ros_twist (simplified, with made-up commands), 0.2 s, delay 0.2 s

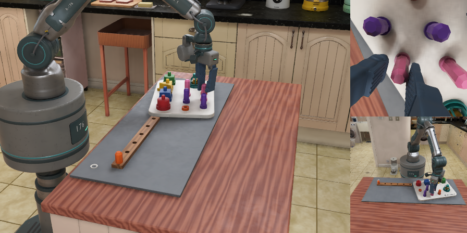R 616 133 80, 0 1 -100, -81 58 1, 29. Base. Camera 858 -1307 669, -21 87 -44, 97 23 0

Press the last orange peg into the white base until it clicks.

twist: {linear: {x: -0.051, y: -0.146, z: 0.104}, angular: {x: 0.00, y: -0.01, z: -0.02}}
gripper: {position: 0.029}
cmd_vel: {linear: {x: 0.000, y: 0.000}, angular: {z: 0.00}}
